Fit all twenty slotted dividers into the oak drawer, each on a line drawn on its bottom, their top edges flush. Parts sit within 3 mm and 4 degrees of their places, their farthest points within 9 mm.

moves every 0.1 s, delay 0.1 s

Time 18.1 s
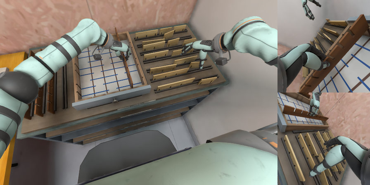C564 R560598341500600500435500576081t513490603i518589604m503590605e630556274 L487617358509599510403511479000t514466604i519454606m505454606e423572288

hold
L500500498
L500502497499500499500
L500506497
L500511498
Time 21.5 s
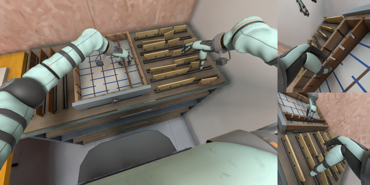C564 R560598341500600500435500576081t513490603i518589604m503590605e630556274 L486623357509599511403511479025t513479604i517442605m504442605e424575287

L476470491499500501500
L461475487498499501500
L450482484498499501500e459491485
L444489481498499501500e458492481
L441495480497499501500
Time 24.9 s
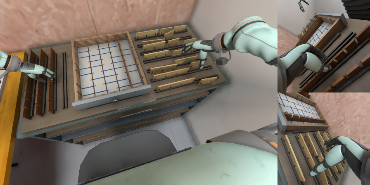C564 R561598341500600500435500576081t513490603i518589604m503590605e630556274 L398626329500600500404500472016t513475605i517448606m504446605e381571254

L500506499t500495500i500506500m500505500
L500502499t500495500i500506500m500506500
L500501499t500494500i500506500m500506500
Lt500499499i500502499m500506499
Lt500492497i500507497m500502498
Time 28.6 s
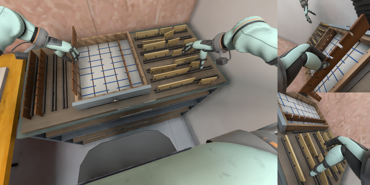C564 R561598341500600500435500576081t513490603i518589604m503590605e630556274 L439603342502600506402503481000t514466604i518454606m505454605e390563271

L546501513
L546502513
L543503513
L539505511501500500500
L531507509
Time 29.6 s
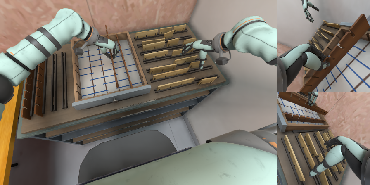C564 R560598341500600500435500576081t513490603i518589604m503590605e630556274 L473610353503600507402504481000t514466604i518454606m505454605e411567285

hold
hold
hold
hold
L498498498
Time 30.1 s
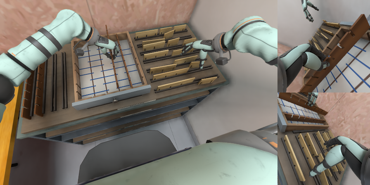C564 R560598341500600500435500576081t513490603i518589604m503590605e630556274 L473610353503600508402504481000t514466604i518454606m505454605e412568285

hold
hold
hold
L498504498502499497500
L497510498503497494500
L496509498502497495500
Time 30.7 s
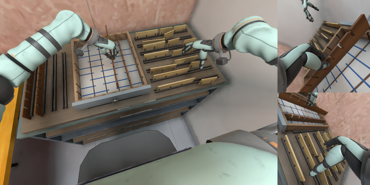C564 R560598341500600500435500576081t513490603i518589604m503590605e630556274 L472612353506599509402508480000t514466604i518454606m505454605e410571283

L497505498501498497500
L499503498
L500502499500500499500
L500502499
L499502499
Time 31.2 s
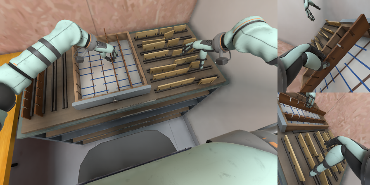C564 R561598341500600500435500576081t513490603i518589604m503590605e630556274 L472615353510599511403512478000t514466604i518454606m505454605e410573282

L499501499
L499501499501500501500
L499501499
L500500499501500500500
L500499498501500500500
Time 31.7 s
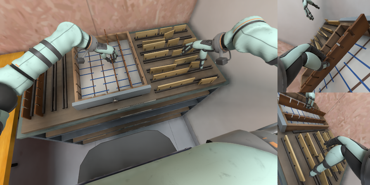C564 R561598341500600500435500576081t513490603i518589604m503590605e630556274 L472617353509599511403512478000t514466604i518454606m505454605e410574281

L499499498
hold
hold
L500500498500500501500
L501502497499500501500
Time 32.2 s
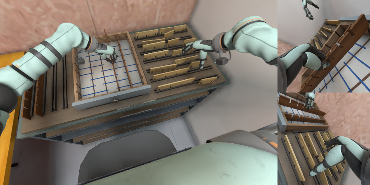C564 R560598341500600500435500576081t513490603i518589604m503590605e630556274 L472617353509599512403511478000t514466604i518454606m505454605e410574281

L501506498499500501500
L500511498499500500500
L500514497
L500515497
L500515497
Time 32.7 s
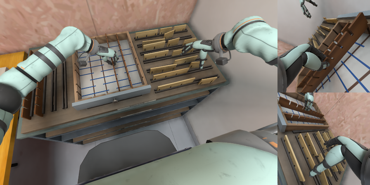C564 R561598341500600500435500576081t513490603i518589604m503590605e630556273 L472622353508599510403511478000t513466604i518454606m505454605e412576281

L500512497501500501500
L500509498
L499506498501500500500
hold
L499500499
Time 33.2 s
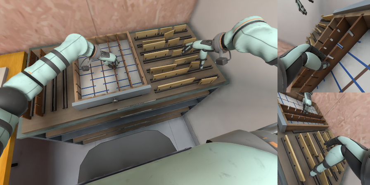C564 R560598341500600500435500576081t513490603i518589604m503590605e630556274 L472628353508599511403510478000t513466604i518454606m505454605e413579280

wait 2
Lt503479490i499514494m500508496
Lt501492497i500505498m500503499
Lt500501500i499500500m500499500
Li499499500m500499500
Lt500501500i499498500m500498500
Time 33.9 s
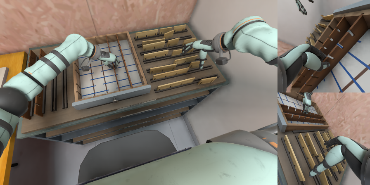C564 R560598341500600500435500576081t513490603i518589604m503590605e630556274 L472628353508599511403510478003t514468604i518452606m505452606e413579280

Lt500502500i500498500m500498500
Lt500505500i500493500m500494500
Lt499511500i500490499m499491500
Lt499509500i500492499
hold
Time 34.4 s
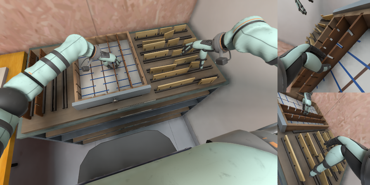C564 R560598341500600500435500576081t513490603i518589604m503590605e630556274 L472629353508599511403510478018t513475604i518444606m504445606e413580280

Li500499500
hold
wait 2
L499497498
L499490498e498493502
L499482498e495488503
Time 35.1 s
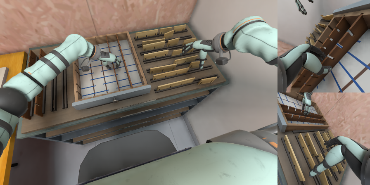C564 R560598341500600500435500576081t513490603i518589604m503590605e630556274 L472627353508599511403510478025t513479604i518442605m504442606e413578280

L495473497e490486502
L487467495
L470469490499500501500
L453476484498499501500
L443485481497499501500
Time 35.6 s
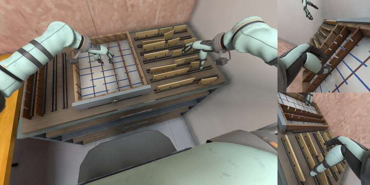C564 R560598341500600500435500576081t513490603i518589604m503590605e630556274 L459613349506599511403509477025t513479604i518442605m504442606e400571276

L438492480497499501500
L437495480497499501500
L437498479497499502500
L437500479497499502500
L437500479497499502500
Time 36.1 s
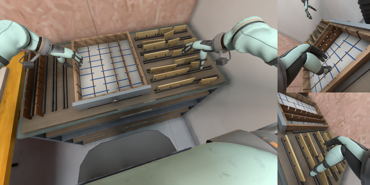C564 R561598341500600500435500576081t513490603i518589604m503590605e630556274 L429611339504600507403505475025t513479604i518442605m504442606e387568265

L437501480497499502500
L437503480497499501500
L440507480497499501500
L446512482498499502500e494496491
L459517486498500502500
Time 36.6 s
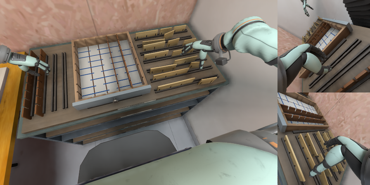C564 R561598341500600500435500576081t513490603i518589604m503590605e630556274 L394614328501600502404502472025t513479604i518442605m504442606e378564252

L472520490
L486518495
L495512498
L499506498
hold
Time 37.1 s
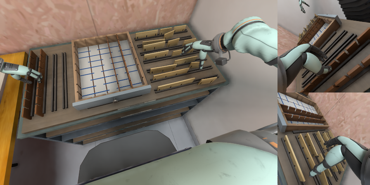C564 R561598341500600500435500576081t513490603i518589604m503590605e630556274 L385623325501600500404501473025t513479604i518442605m504442606e379567252

hold
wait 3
L501498500
L502498500
hold
hold
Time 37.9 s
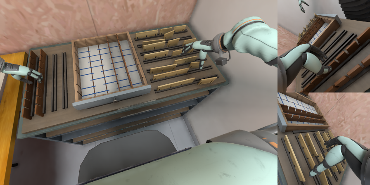C564 R561598341500600500435500576081t513490603i518589604m503590605e630556274 L386623326500600500404500473025t513479604i518442605m504442606e379567252

L500499499
hold
L500501499t500496501i500506500m500506500
L500505498
L500509498t500495500i500506500m500506500
L500511499t500494500i500506500m500506500
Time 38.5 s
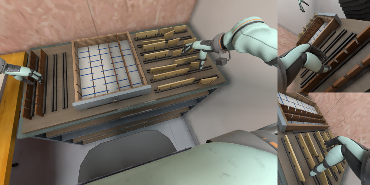C564 R561598341500600500435500576081t513490603i518589604m503590605e630556274 L386625325500600500404500473017t513476605i518447606m504447606e379568252

L500510499t500494500i500506500m500506500
L500508499t500495500i500506500m500506500
L500505499t500494500i500507500m500506500
Lm500505499
L501500499t501488495i499508496m500504497
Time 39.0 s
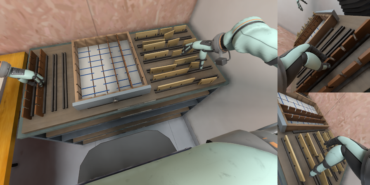C564 R561598341500600500435500576081t513490603i518589604m503590605e630556274 L386630325500600500404500473003t513470605i518454606m504454607e381571253

Lt503477489i498514492m500507495
Lt504469483i498518489m500509494
L500499499500499500500
Lt504471485i499519490m501511494
hold
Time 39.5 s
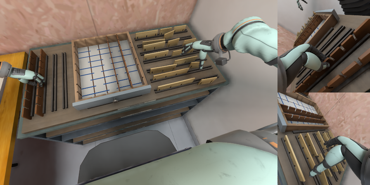C564 R561598341500600500435500576081t513490603i518589604m503590605e630556274 L386630325500600500404500472000t512467604i517455605m504455605e381571253

hold
Lt505472485i499516492
hold
Lt505472485
Li500517492
hold
Li500515493
hold
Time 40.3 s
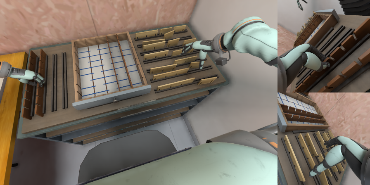C564 R561598341500600500435500576081t513490603i518589604m503590605e630556274 L386630325500600500404500472000t513467604i517455605m506455605e381571253

hold
hold
L500494498501502500500
L500489498502504500500
L500481499503505499500
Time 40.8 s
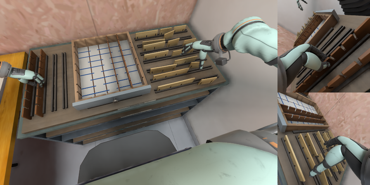C564 R561598341500600500435500576081t513490603i518589604m503590605e630556274 L386629325500600501403501474000t514467604i520455605m506455605e380570253

L500475499504506498500
L500469498503505499500
L501464499
L505463501
L513466503
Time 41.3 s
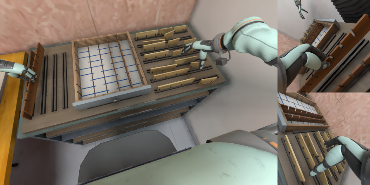C564 R561598341500600500435500576081t513490603i518589604m503590605e630556274 L386614325502600505402503481000t515467604i520455605m506454605e377563251

L527473508501500499500
L539482512e502494509
L547489514
L549494514
L550497515
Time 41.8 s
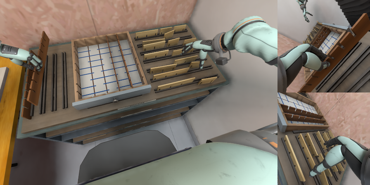C564 R561598341500600500435500576081t513490603i518589604m503590605e630556274 L402603331502600506402503481000t515467604i520455605m506454605e378560254

L550498515501500499500
L550500514
L549500514
L549501515
L549502515502500500500
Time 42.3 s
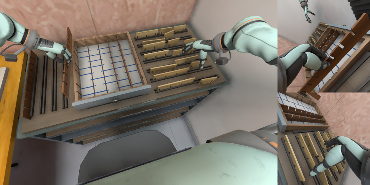C564 R561598341500600500435500576081t513490603i518589604m503590605e630556274 L430603339503600506402504481000t515467604i520455605m506454605e385563265

L547503514
L543505512501500499500
L535507510
L525508507
L514508503
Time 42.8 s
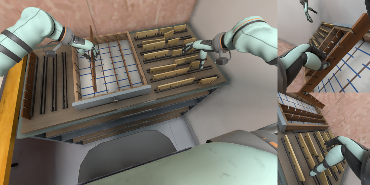C564 R561598341500600500435500576081t513490603i518589604m503590605e630556274 L454607347503600507402504481000t515467604i520455605m506454605e398566277

L505507500e505502502
L500503499
L499499499501500500500
hold
hold
